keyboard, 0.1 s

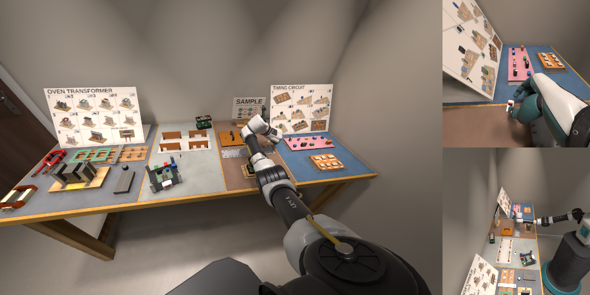R 319 529 681, 14 84 53, 98 -4 -20, 13, tips 15 27 124, 16 66 125, 6 44 74, -10 40 65, -21 39 59. Base. Head -30 38. Camera 566, 3 67 74, 100 -4 0

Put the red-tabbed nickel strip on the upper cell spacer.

> f6 w2 x3 thumb -1 1 1 index -1 -1 0
